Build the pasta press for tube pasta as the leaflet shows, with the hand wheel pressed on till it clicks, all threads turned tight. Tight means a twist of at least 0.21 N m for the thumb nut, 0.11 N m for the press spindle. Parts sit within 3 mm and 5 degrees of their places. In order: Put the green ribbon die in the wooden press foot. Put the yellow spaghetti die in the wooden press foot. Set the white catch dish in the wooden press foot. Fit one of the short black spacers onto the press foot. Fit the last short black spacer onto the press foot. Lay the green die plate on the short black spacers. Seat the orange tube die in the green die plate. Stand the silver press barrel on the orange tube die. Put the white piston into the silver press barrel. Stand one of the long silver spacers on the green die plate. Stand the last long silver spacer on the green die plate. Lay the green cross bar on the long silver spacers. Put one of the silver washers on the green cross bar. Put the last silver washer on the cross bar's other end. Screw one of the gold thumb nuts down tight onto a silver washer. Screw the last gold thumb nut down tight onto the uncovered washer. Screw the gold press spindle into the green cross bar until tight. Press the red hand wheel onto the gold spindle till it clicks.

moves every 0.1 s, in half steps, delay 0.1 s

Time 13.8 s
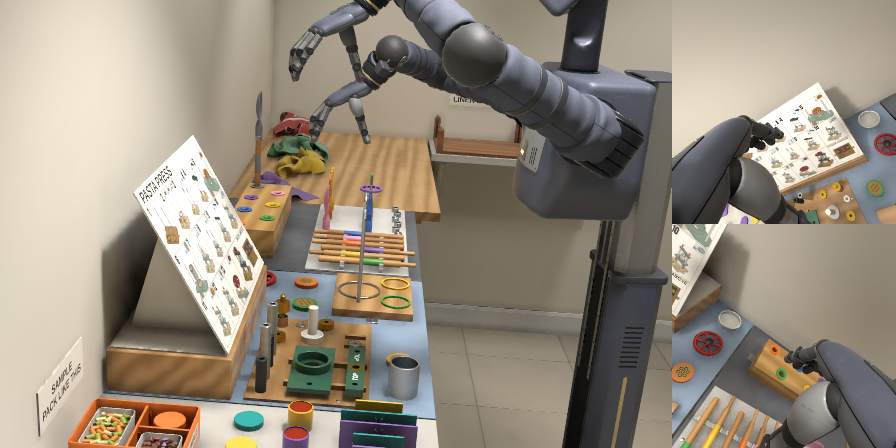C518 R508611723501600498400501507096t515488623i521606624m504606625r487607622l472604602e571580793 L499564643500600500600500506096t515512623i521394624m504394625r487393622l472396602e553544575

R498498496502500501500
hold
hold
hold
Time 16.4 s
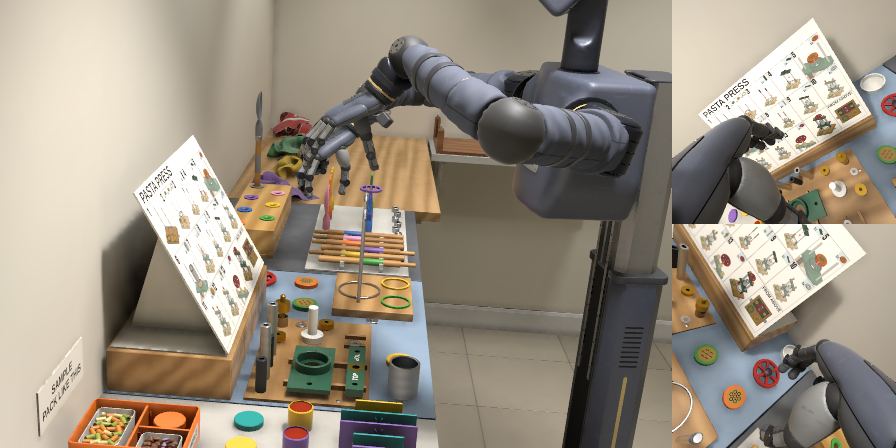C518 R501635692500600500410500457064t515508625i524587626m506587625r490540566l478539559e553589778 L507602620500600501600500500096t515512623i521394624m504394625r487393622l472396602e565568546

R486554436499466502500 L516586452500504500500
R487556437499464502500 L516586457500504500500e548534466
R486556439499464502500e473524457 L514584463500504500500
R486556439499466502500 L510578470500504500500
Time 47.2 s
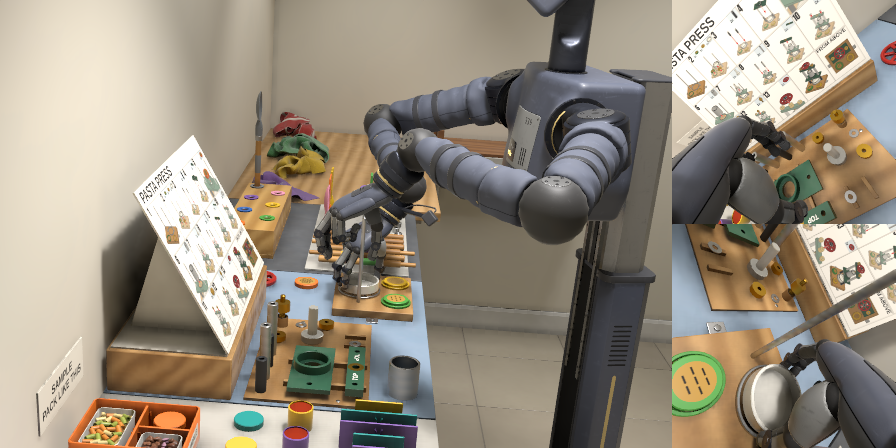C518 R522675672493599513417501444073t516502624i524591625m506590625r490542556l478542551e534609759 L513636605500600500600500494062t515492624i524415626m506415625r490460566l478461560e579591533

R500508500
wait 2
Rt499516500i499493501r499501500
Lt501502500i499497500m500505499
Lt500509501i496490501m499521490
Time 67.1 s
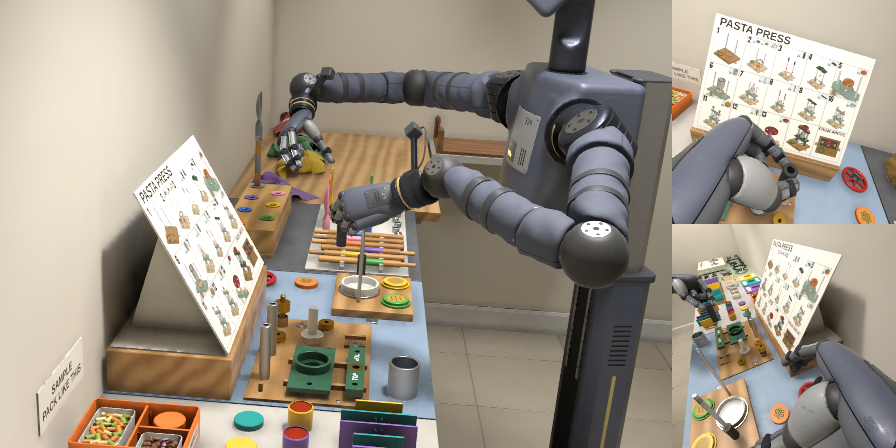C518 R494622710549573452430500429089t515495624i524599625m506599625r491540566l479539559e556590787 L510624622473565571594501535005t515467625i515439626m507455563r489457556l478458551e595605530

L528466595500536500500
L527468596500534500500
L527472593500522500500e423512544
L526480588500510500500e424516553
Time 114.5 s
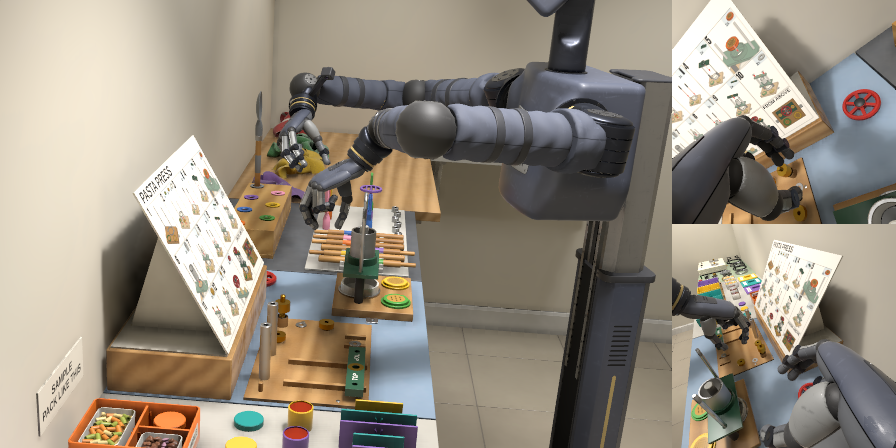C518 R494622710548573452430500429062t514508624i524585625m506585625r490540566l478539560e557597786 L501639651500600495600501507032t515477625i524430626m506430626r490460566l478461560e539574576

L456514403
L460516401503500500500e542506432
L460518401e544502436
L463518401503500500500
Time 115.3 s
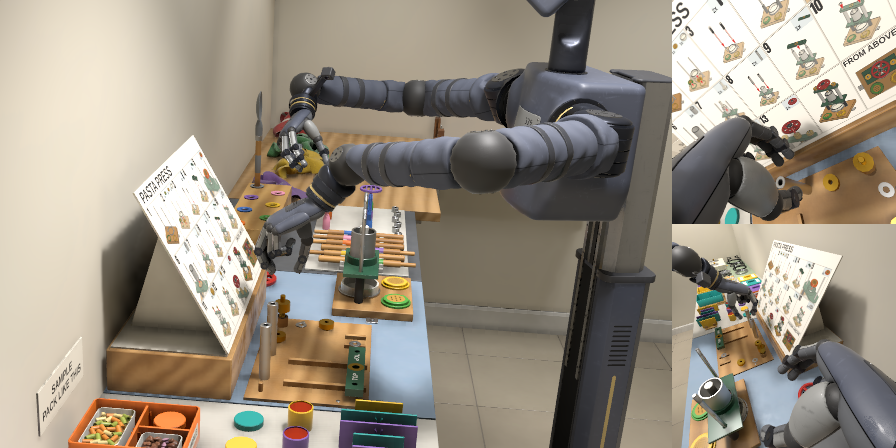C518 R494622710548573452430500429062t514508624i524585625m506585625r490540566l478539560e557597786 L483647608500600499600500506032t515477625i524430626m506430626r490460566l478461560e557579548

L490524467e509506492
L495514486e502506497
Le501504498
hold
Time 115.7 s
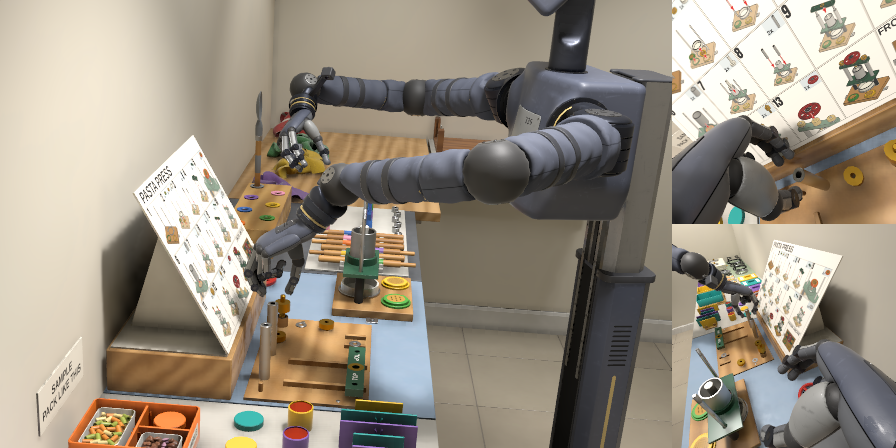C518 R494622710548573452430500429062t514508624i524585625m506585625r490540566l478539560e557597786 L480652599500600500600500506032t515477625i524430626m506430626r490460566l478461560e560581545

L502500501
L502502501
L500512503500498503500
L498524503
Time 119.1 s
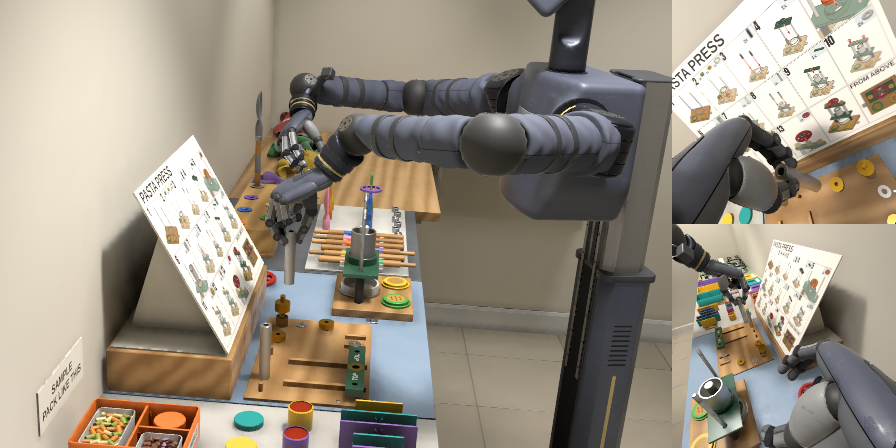C518 R494622710548573452430500429062t514508624i524585625m506585625r490540566l478539560e557597786 L487630614499600500600501507009t515467624i524444625m505441626r490459557l479460552e558572548

L542444583r500499499l500499499
L543448586
L544452587500502497500e469462554
L545456590r499498499e469458564
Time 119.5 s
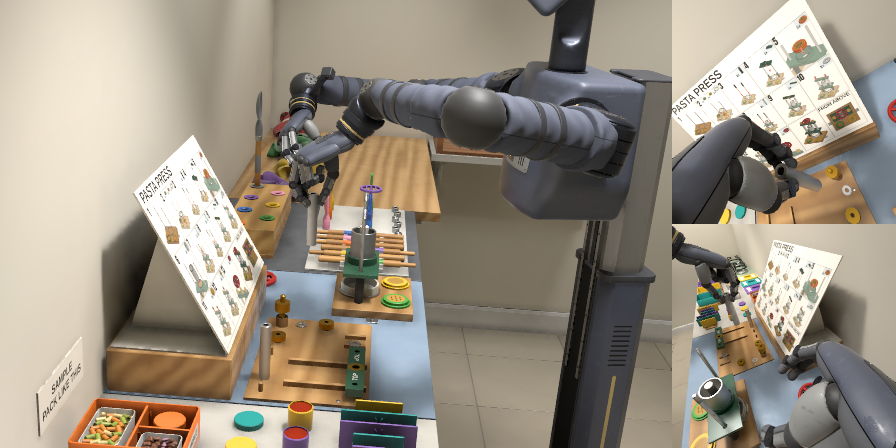C518 R494622710548573452430500429062t514508624i524585625m506585625r490540566l478539560e557596786 L495620630499600500600501508009t515467624i524444625m505441626r490458556l478459551e552564557

L545458590
L545460590
L546464591
L545468592
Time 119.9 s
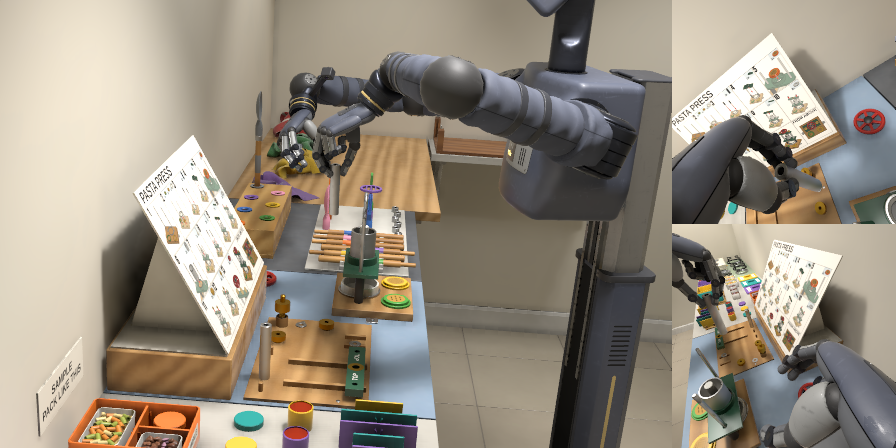C518 R494622710548573452430500429062t514508624i524585625m506585625r490540566l478539560e557597786 L506609652500600500600500507009t515467624i524444625m505441626r490457556l478459551e545556571

L547472594e482466589
L548476595
L547482594
L545494590
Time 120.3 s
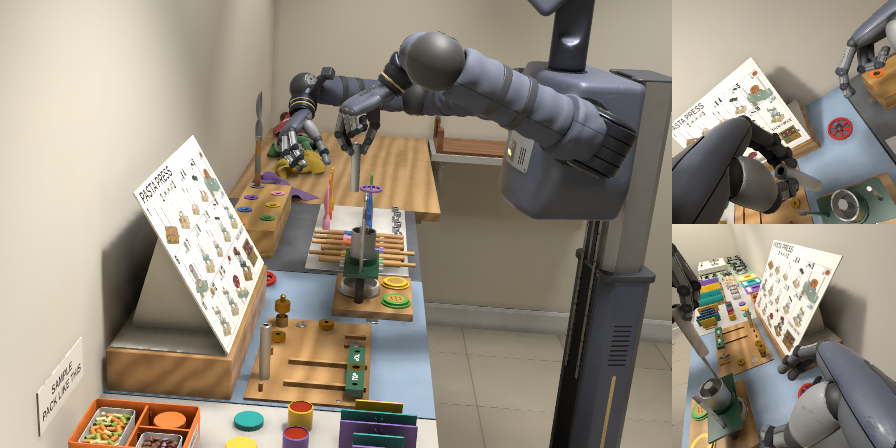C518 R493622710548573452430500429062t514508624i524585625m506585625r490540566l478539560e557596786 L515604670500600500600500507009t515467624i524444625m505441626r490457556l478459551e541549591

L536508571
L521520541
L509520517
hold
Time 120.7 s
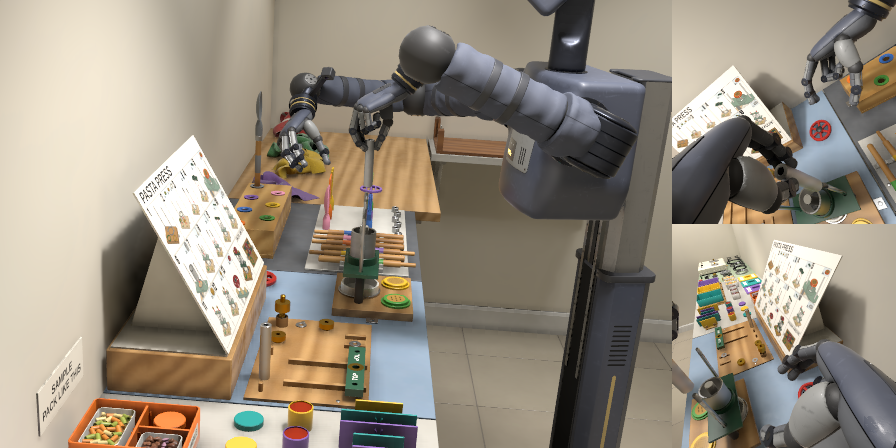C518 R494622710548573452430500429062t514508624i524585625m506585625r490540566l478539560e557596786 L523606687500600499600500507009t515467624i524444625m505441626r490457556l478459551e539549607

hold
Lt500486495
hold
L500500503
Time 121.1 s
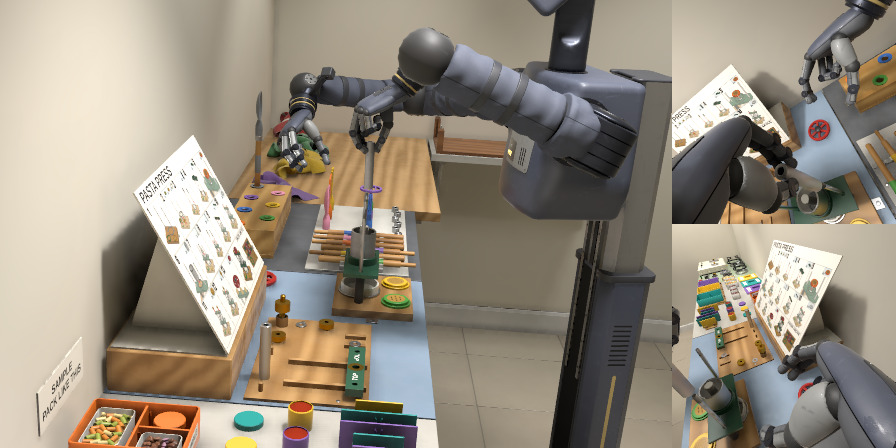C518 R494622710548573452430500429062t514508624i524585625m506585625r490540566l478539560e557596786 L523606687500600500600500507009t515467624i524444625m505441626r490457556l478459551e539549608

L499502502498500503500
L499506502
L500512500e502498507
L500518500
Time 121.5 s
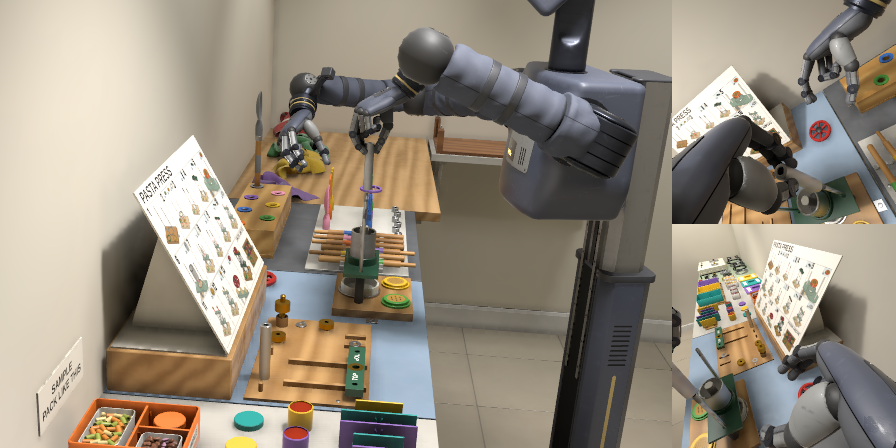C518 R494622710548573452430500429062t514508624i524585625m506585625r490540566l478539560e557596786 L523608687498600499600502507009t515467624i524444625m505441626r490457556l478459551e539549609

L500518500
L501518498
L501520498
L502520501
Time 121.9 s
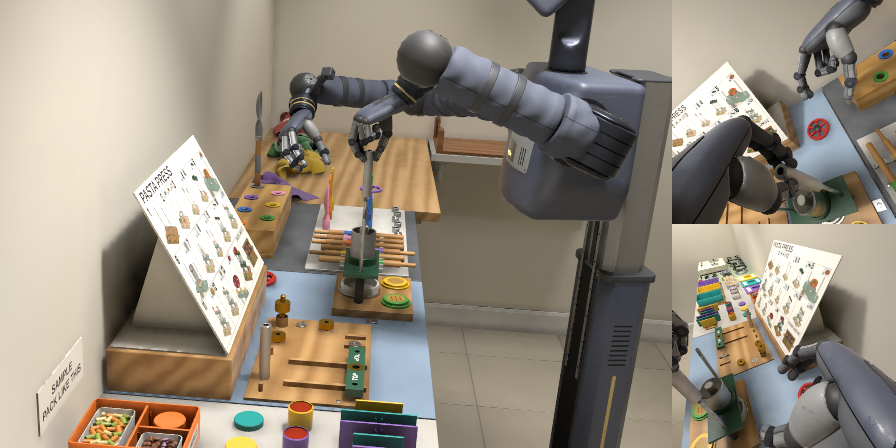C518 R494622710548573452430500429062t514508624i524585625m506585625r490540566l478539560e557597786 L523612687498600499600502507009t514467624i524444625m505441626r490457556l478459551e539550610

L502518501e493518502
L500514500e493518500
Le496510499
hold
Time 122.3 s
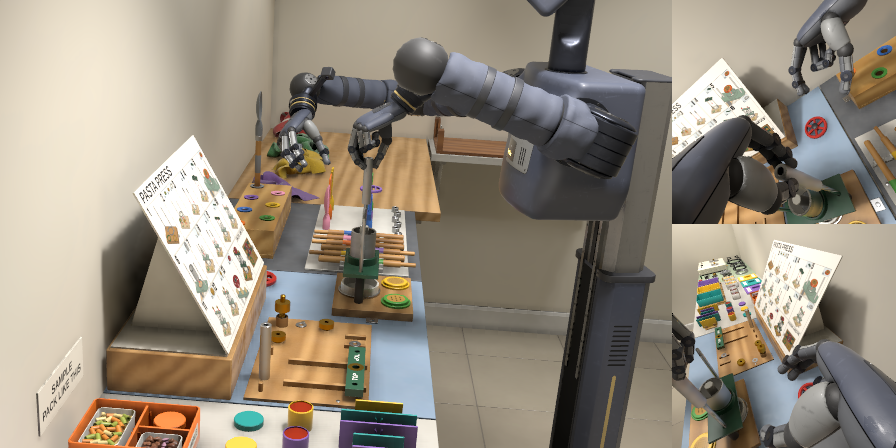C518 R493622710548573452430500429062t514508624i524585625m506585625r490540566l478539560e557596786 L523615687498600499600502507009t514467624i524444625m505441626r490457556l478459551e537554610

hold
hold
L501518498e493524502
L500542500t500486496m501508496e484552501
L500564500e482572504
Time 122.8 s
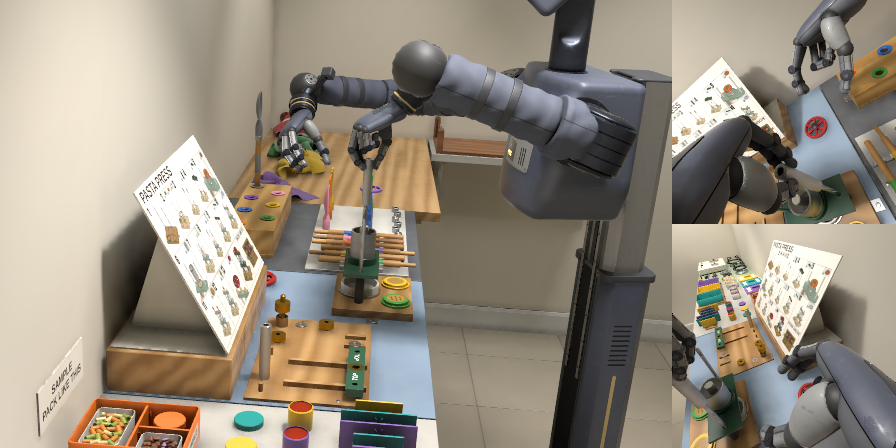C518 R494622710548573452430500429062t514508624i524585625m506585625r490540566l478539560e557596786 L523617687498600499600502507009t514467624i524444625m505441626r490457556l478459551e536556610

L500578500e482594501
L501584498e486612499
Re500500500 L501578498e494604498
L501558498e499582494
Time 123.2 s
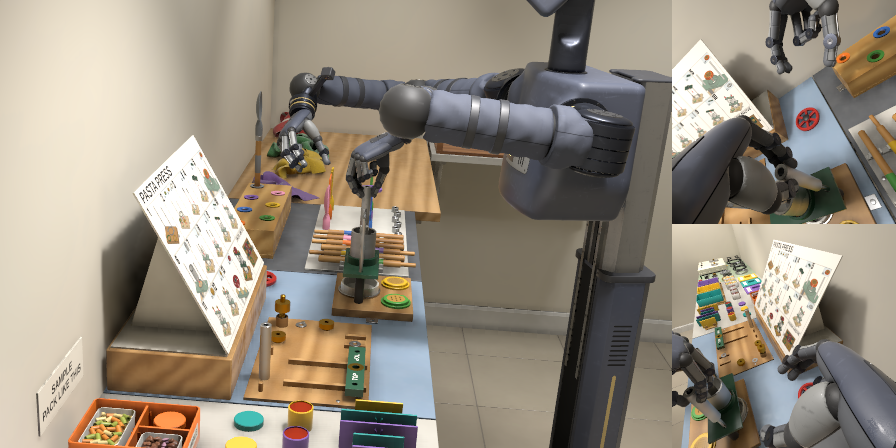C518 R493622710548573452430500429062t514508624i524585625m506585625r490540566l478539560e557597786 L523633687499600499600501507010t514467624i524444625m507441626r490457556l478459551e533576610

L500538500e503558500
L500518500e503534500
Le502512501
hold
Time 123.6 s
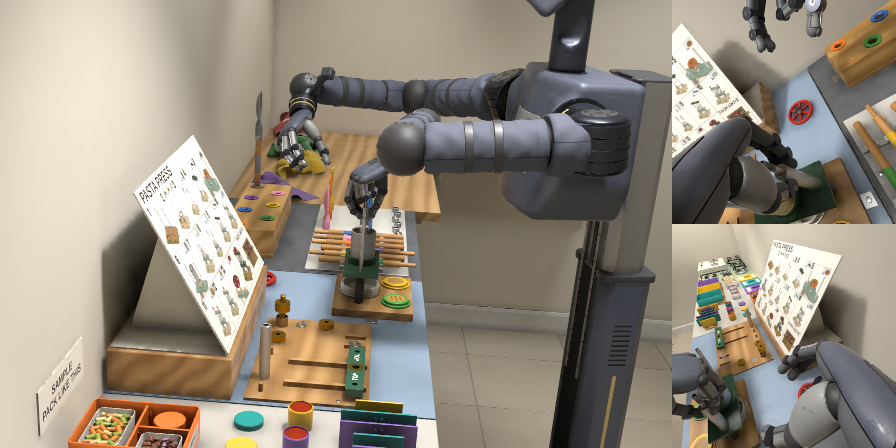C518 R494622710548573452430500429062t514508624i524585625m506585625r490540566l478539560e557597786 L523642687499600499600502507010t514467624i524444625m507441626r490457556l478459551e533590610

Lt502486496
Lt502489497i499505498m499507497
Lt500496499i500502499m500502499
Lt500501500i500499500m500499500
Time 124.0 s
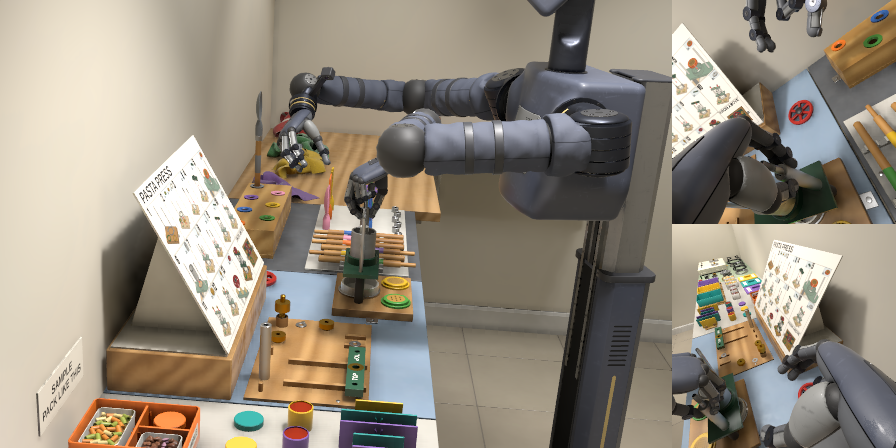C518 R494622710548573452430500429062t514508624i524585625m506585625r490540566l478539560e557597786 L523642687498600499600502507010t514467624i524444625m507441626r490457556l478459551e533590610

Lt499502500i500498500m500498500
Lt500503500i499497500m500497500
Lt500504500i500496500m500496500
Lt501508500i500488500m500491500r500502504l500500503
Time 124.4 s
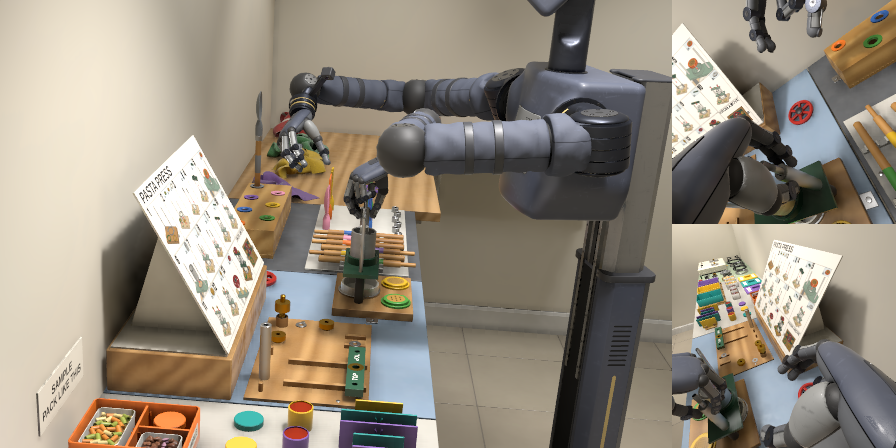C518 R494622710548573452430500429062t514508624i524585625m506585625r490540566l478539560e557597786 L523642687498600499600502507015t514470624i524441625m507438626r490457556l478459551e533590610

Lt501505500i500490500r500501503l500501503
Lt501503500m500496499r500502507l501502506
Lr500501504
L501498498r500500504l500500503
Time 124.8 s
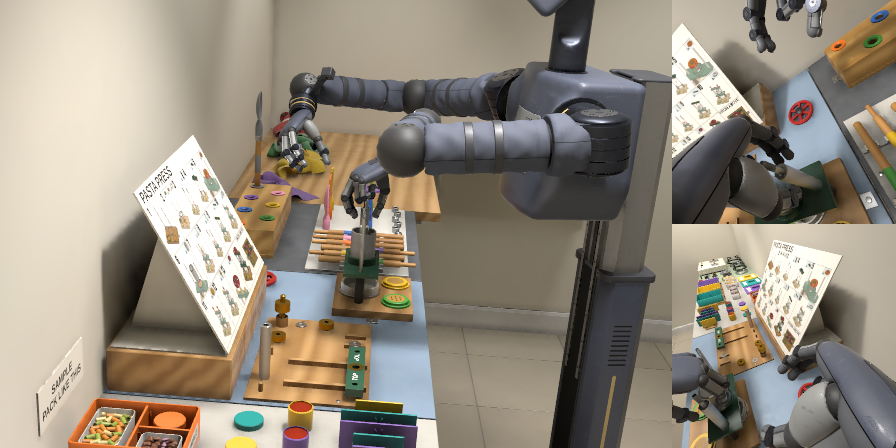C518 R494622710548573452430500429062t514508624i524585625m506585625r490540566l478539560e557597786 L523642687498600499600502507031t515476624i524431625m507430626r490459560l478460555e533590610

L501482498r500500502l500500502
L500460497r500500502
L498438486r500500502e497460485
Re498502499 L496428469l501500501e498430470
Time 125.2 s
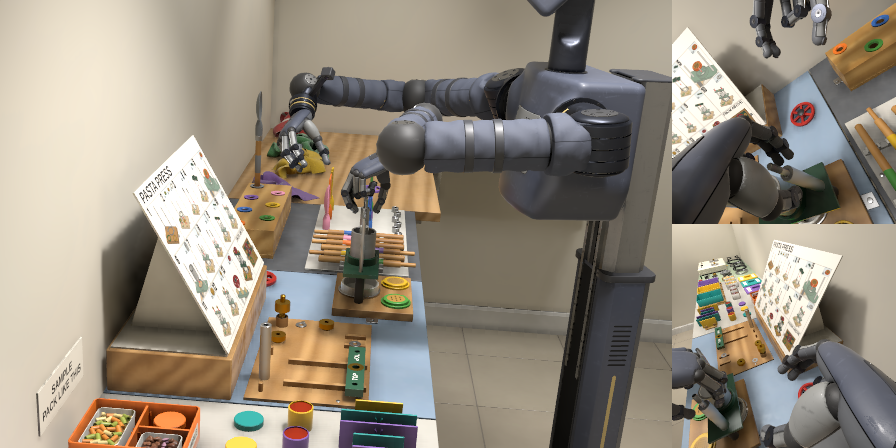C518 R494622710548573452430500429062t514508624i524585625m506585625r490540566l478539560e557597786 L523638687498600499600502507031t515476624i524430625m507430625r490459564l478461559e533588610

L488438440r500501501e502436438
L480456414e508462410
L477478399e515488395
L472492395e523500391
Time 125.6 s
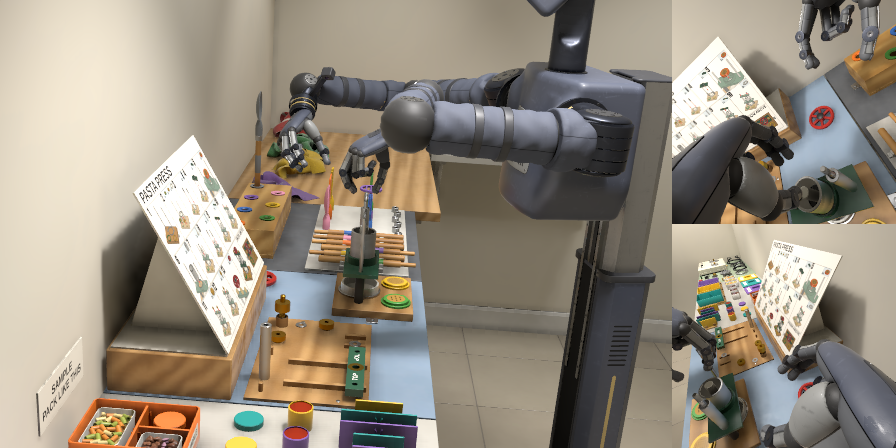C518 R494622710548573452430500429062t514508624i524585625m506585625r490540566l478539560e557597786 L520625675498600499600502507031t515476624i524430625m507430625r490460566l479461559e533576597

L469504396e531506390
L467510399e539508396
L465514400e546510397
L465518400
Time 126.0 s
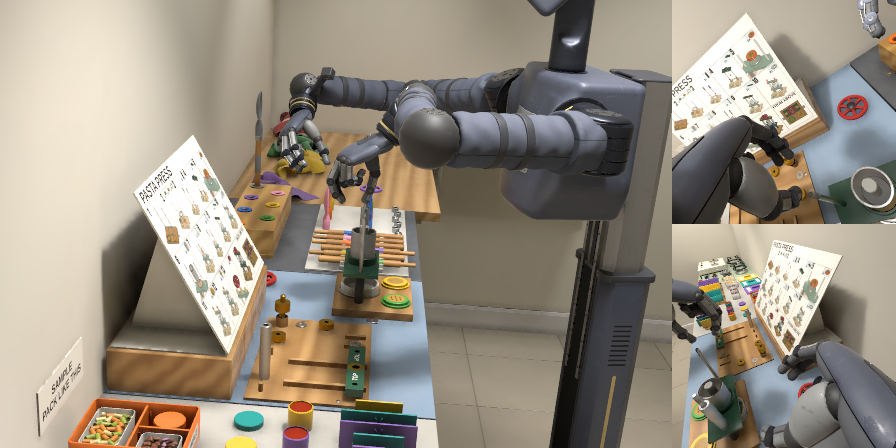C518 R494622710548573452430500429062t514508624i524585625m506585625r490540566l478539560e557597786 L514625652498600499600502507031t515476624i524430625m507430625r490460566l479461559e540577573

L464520402501500498500
L463524401
L459524403
L459526406
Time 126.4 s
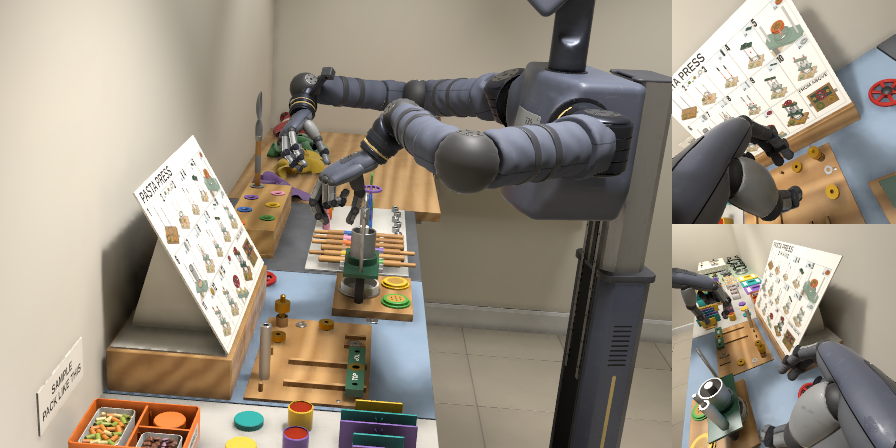C518 R494622710548573452430500429062t514508624i524585625m506585625r490540566l478539560e557597786 L506629630499600500600501506031t515476624i524430625m507430625r490460566l479461559e553581553

L459526406
L456528406
L455530408
L454532409
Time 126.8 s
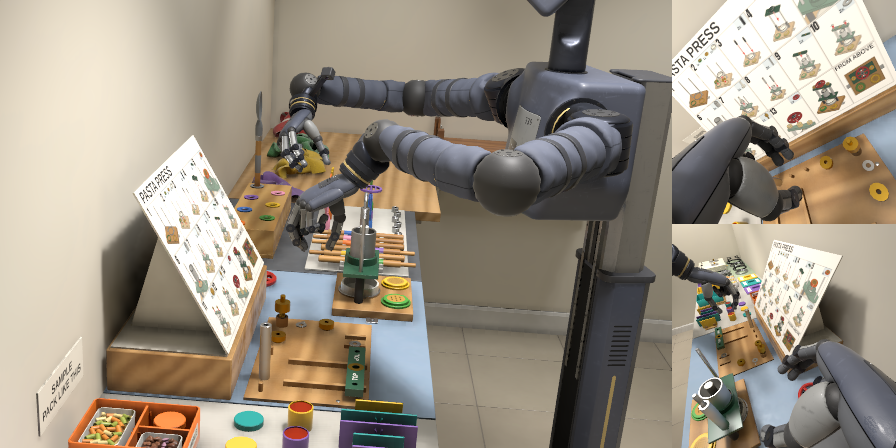C518 R494622710548573452430500429062t514508624i524585625m506585625r490540566l478539560e557597786 L496635609499600500600501506031t515476624i524430625m507430625r490460566l479461559e565585541

L453534411500500500500
L453536414e519508489
L454540419e509504494
L456542429
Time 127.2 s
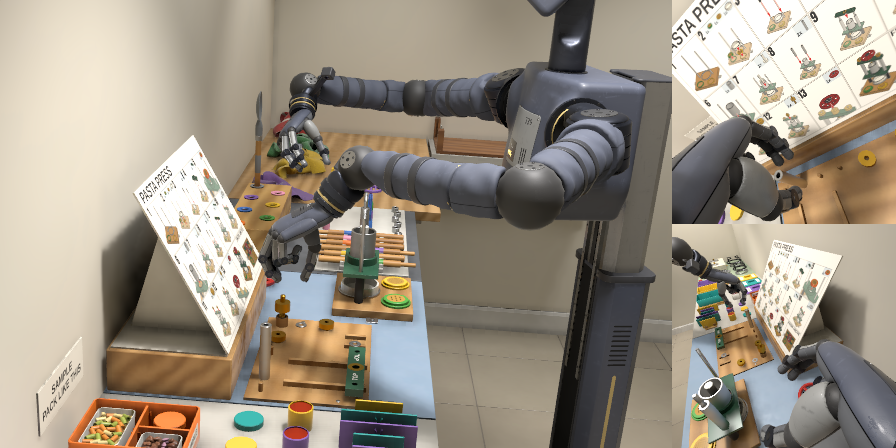C518 R494622710548573452430500429062t514508624i524585625m506585625r490540566l478539560e557597786 L486643589500600500600500506031t515476624i524430625m507430625r490460566l479461559e571587537

L469538451
L484530475
L494516491
hold
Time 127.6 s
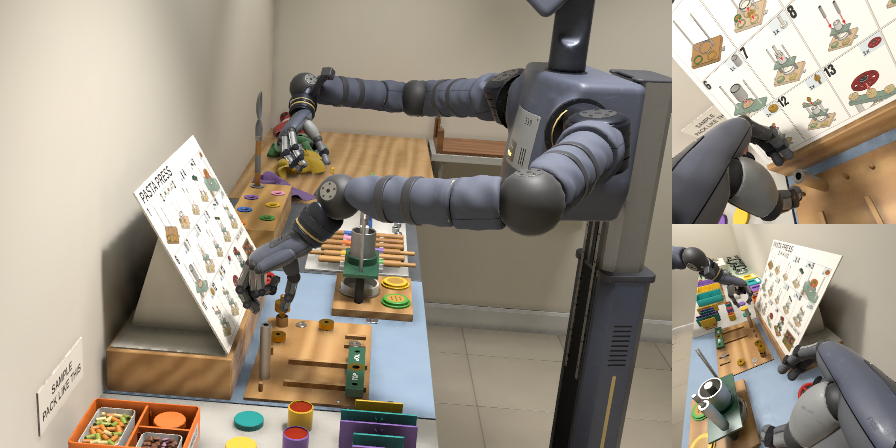C518 R493622710548573452430500429062t514508624i524585625m506585625r490540566l478539560e557597786 L479652577500600500600500506031t515476624i524430625m507430625r490460566l479461559e572589537

L500500500
hold
L499502502
L500512503
L500526503501498498500
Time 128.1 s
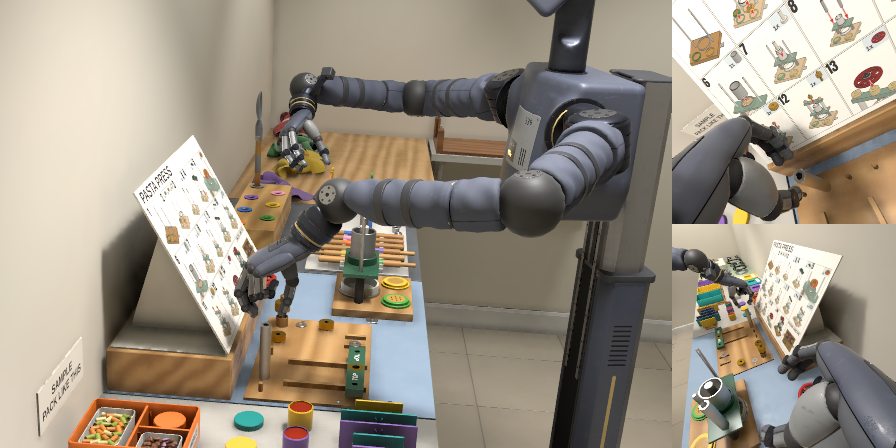C518 R494622710548573452430500429062t514508624i524585625m506585625r490540566l478539560e557597786 L479652577499600500600501506031t515476624i524430625m507430625r490460566l479461559e572590537

L500536500
L498540499
L500534500
L500522500
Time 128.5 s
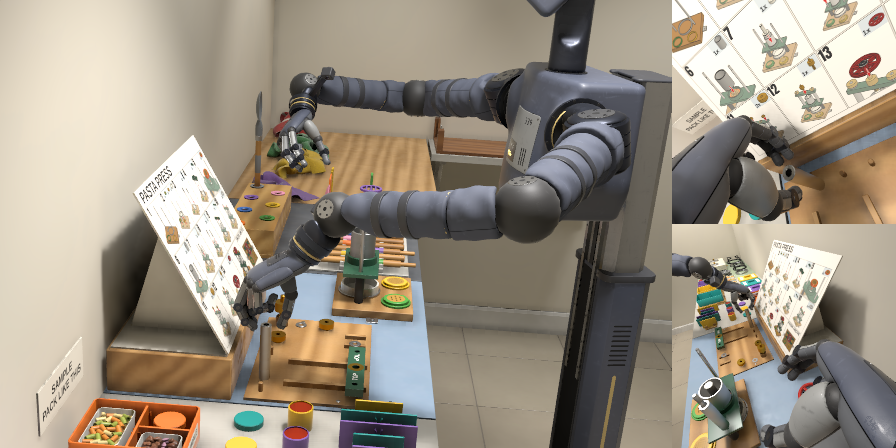C518 R494622710548573452430500429062t514508624i524585625m506585625r490540566l478539560e557597786 L478660577500600500600500507031t515476624i524430625m507430625r490460566l479461559e571593538

L501512498
hold
hold
hold
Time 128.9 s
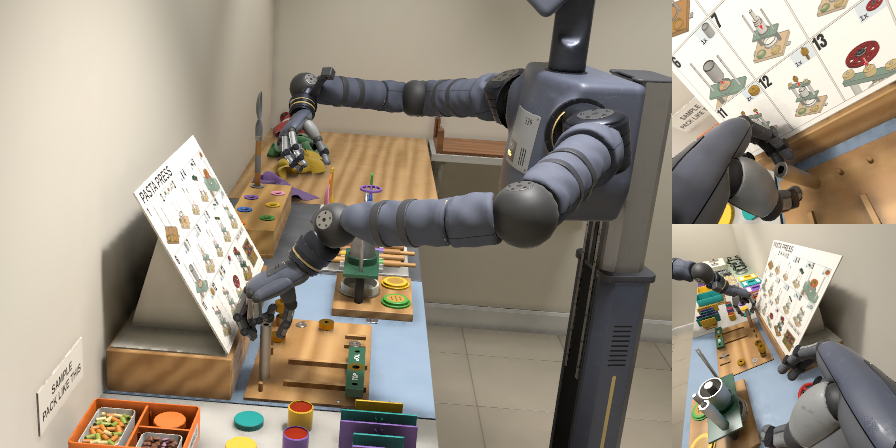C518 R494622710548573452430500429062t514508624i524585625m506585625r490540566l478539560e557597786 L479663577500600500600500507031t515476624i524430625m507430625r490460566l479461559e570594539

Lt500495500i500505500m499504500
hold
Lt500495500i500505500m500504500
Lt500495500i500505500m500504500
Lt500496500i500505500m500504500
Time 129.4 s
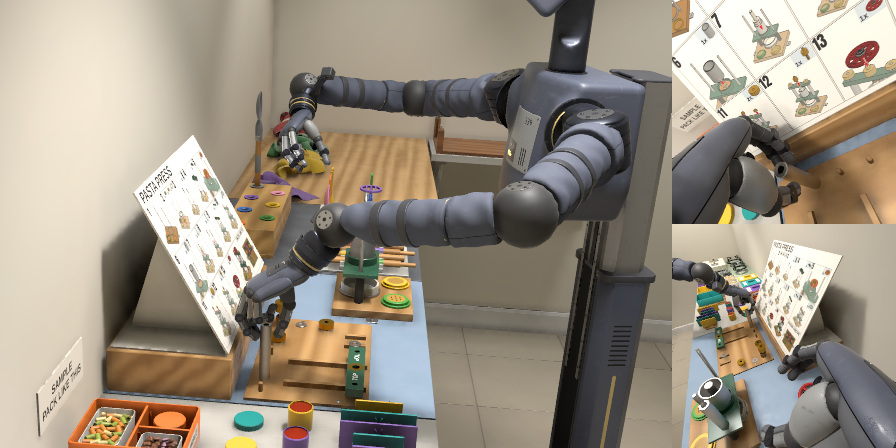C518 R494622710548573452430500429062t514508624i524585625m506585625r490540566l478539560e557597786 L479663577500600500600500507021t515471624i524436625m506435625r490460566l479461559e570594539

Lt500496500i500505500m500504500
Lt500495500i500505500m500504500
Lt500499500i500501500m500504500
Lt500498499i500502499m500501500
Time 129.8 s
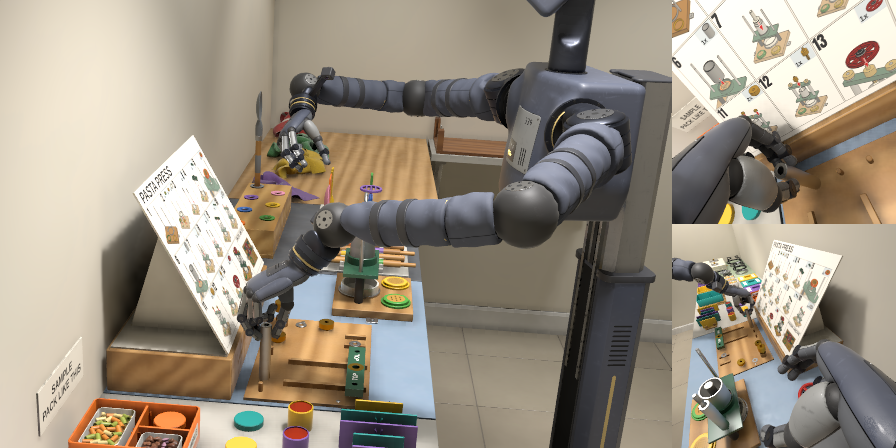C518 R494622710548573452430500429062t514508624i524585625m506585625r490540566l478539560e557597786 L479663577500600500600500507013t515467625i524441626m506439625r490460566l479461559e570594539

Lt501493498i499504499m500502499r500500499l500500499
Lt501487496i499506498m500504498r500500497l500500497
Lt501487496i499506498l501500497
L500490500t501487496i499507498m500506498r500500497
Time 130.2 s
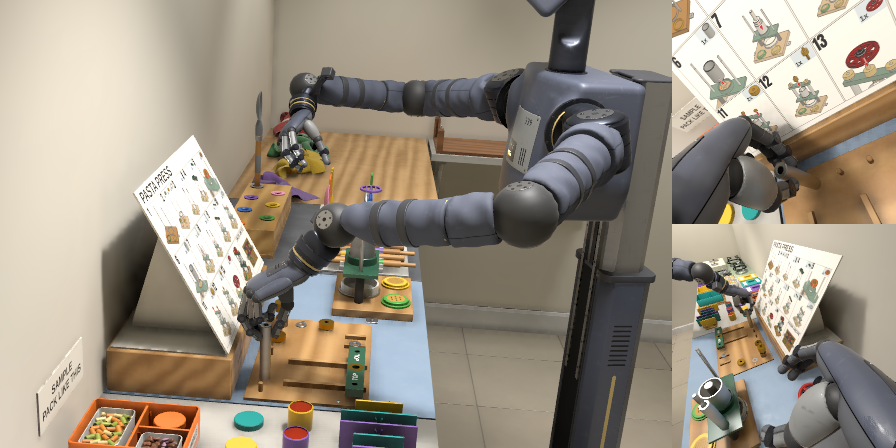C518 R494622710548573452430500429062t514508624i524585625m506585625r490540566l478539560e557597786 L479663577500600500600500507011t515466624i524441626m506440625r490460564l479461558e570594539

L500472500m500506497r500500497l501499498
L500448503l500500498
L504426505t501487496r500500497l500500498e502468494
L511414516t501486495i498507497m499506497l500500498e502462494
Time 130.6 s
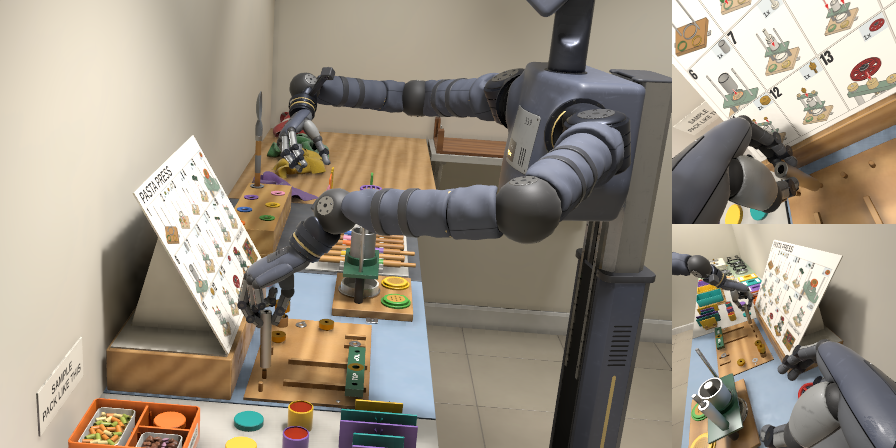C518 R493622710548573452430500429062t514508624i524585625m506585625r490540566l478539560e557597786 L479655577500600500600500507010t515466624i524442626m506440625r490460561l479460555e571592538

L517410531r500499497l500499498e505466494
L525412547l500499498e498468499
L531420559r500499498l500499498e493466502
L536428568
